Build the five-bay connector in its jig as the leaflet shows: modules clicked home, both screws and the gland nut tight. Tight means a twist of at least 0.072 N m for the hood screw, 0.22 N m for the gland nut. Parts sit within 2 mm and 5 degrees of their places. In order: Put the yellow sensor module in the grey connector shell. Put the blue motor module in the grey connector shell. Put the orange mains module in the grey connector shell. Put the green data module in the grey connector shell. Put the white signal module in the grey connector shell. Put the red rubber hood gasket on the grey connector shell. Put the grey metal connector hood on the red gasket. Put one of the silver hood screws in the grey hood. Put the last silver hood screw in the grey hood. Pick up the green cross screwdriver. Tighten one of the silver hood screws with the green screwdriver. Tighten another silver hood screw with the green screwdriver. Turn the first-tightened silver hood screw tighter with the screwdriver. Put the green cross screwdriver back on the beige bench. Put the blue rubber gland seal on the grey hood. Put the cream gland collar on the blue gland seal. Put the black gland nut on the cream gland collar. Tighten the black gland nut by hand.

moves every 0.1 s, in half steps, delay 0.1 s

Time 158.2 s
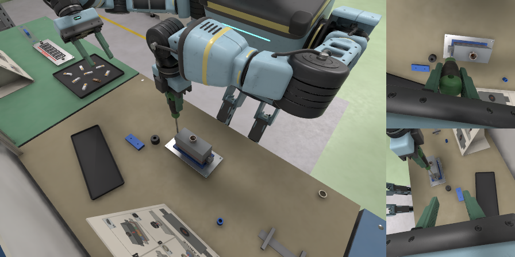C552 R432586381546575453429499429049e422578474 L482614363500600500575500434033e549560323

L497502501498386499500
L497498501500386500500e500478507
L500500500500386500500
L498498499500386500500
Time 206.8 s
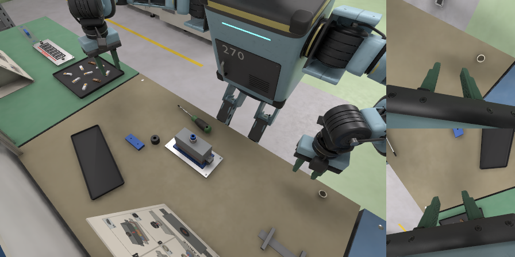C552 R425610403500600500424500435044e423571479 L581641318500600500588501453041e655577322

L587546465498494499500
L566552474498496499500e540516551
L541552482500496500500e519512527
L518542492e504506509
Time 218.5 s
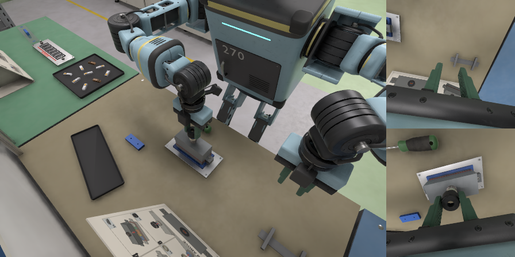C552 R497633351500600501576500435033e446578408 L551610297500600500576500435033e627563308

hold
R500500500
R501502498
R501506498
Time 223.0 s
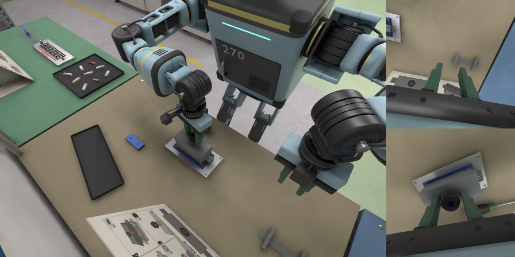C552 R498640351500600500427500568043e446587409 L551610297500600500576500435033e627563308

R500498500500382500500
R500498500502382501500
R500500500502382501500e501488498
R500502500502382501500
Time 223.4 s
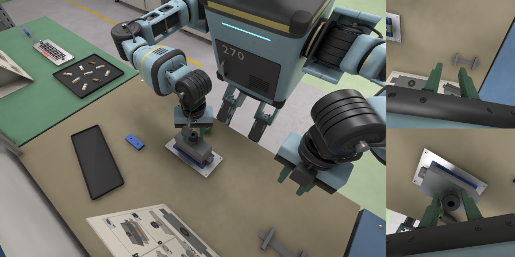C552 R498639351500600501401500486043e446585408 L551610297500600500576500435033e627564308

R498500499500386500500
R500500500501386498500
R500500500502384501500e500490500
R500500500502382501500
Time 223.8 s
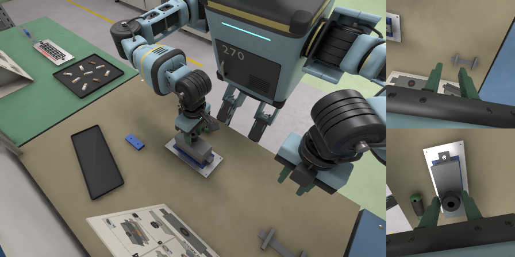C552 R498640351500600500447500415043e446584409 L551610297500600500576500435033e627564308

R500500500502380501500
R500502500501382498500
R500500500500386500500e497492501
R500498500500388500500
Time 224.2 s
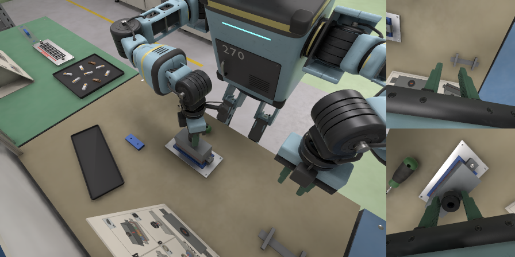C552 R498640351500600500533500406043e446583408 L551610297500600500576500435033e627563308

R500498500502388501500
R500500500502388501500
R500502500500386500500e500492500
R500500500500412500500
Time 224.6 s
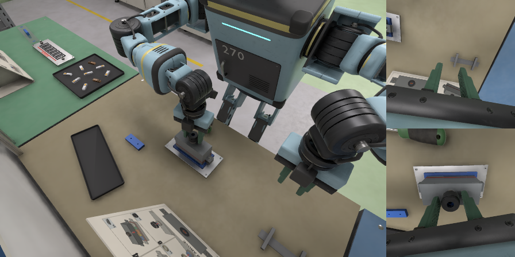C552 R498640351500600500593500462043e446582408 L551610297500600500576500435033e627564308

R498498499500458500500
R500500500
hold
R500500500500500500500
hold
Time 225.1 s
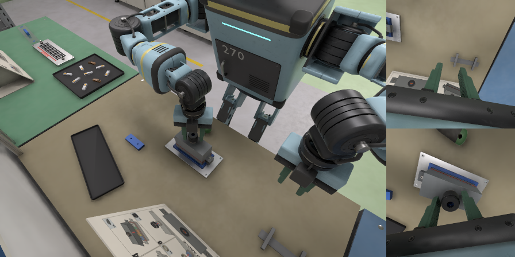C552 R498639351500600499600500491043e446581409 L551610297500600500576500435033e627564308

hold
R500502500500548500460
R500502500500594500460
R500500500500612500460e501502498
R500500500498614499500
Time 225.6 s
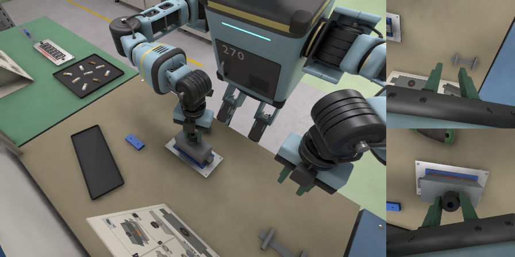C552 R498640351500600500591500458032e446582408 L551610297500600500576500435033e627564308

R500500500497614501500
R500500500497616501500e503502499
R500500500498618499500
R500500500498620499500
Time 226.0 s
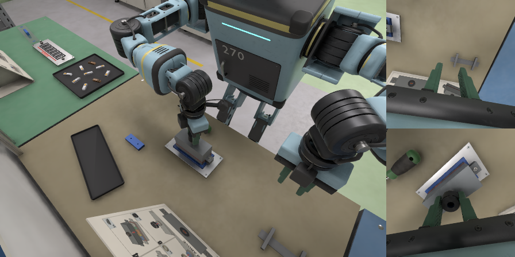C552 R498640351499600500527500404032e446582408 L551610297500600500576500435033e627563308

R500500500498620499500e500504500
R500500500498618499500
R500500500497618501500
R500500500499618502500e500504500
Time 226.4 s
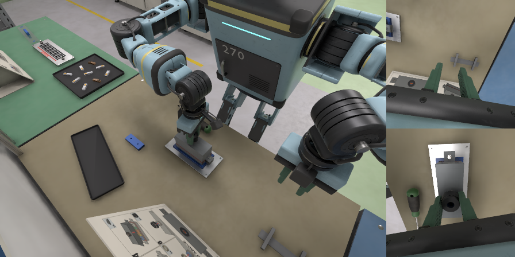C552 R498640351500600500442500419032e446583408 L551610297500600500576500435033e627563308

R500500500500620500500
R500500500500620500500
R500500500499618502500e500502500
R500500500499618502500
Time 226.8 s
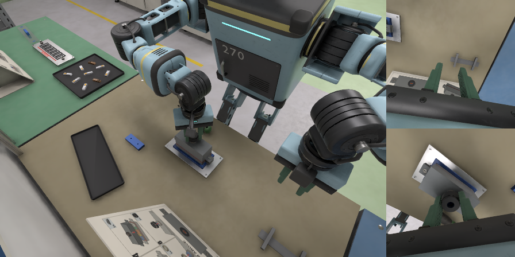C552 R498640351501600501400501495032e446585409 L551610297500600500576500435033e627563308

R500500500499620502500
R500500500499618502500
R500500500499618502500e501504498
R502500501500618500500
